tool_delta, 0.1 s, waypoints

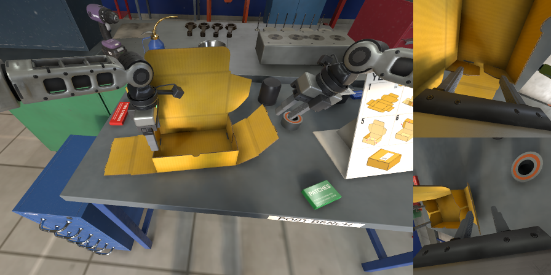R 229 361 410, -42 88 21, 91 41 10, 40. L -153 416 374, 0 100 0, 12 0 -99, 82. Base. Head 0 49. Camera 500, 0 75 66, 100 0 0

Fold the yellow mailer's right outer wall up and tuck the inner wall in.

R501502501500500500500 L498502515498499501501 B500500500 E501500
